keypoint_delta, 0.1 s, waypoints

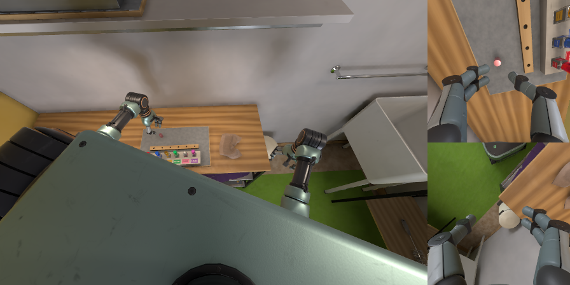R 342 702 234, 0 100 0, -76 0 65, 80, tips 0 -49 146, 12 48 146, -12 48 146. L -337 749 447, 0 100 -1, -25 -1 -97, 32, tips 0 25 145, 12 -24 147, -12 -24 147. Base. Head 22 64. Camera 865, 0 90 43, 100 0 0

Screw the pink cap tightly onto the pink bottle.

R501500500502500496496500503t500500500i500500500m500500500 L500549501503500506495499499t500499500i500500500m500500500 B500500500 E500500
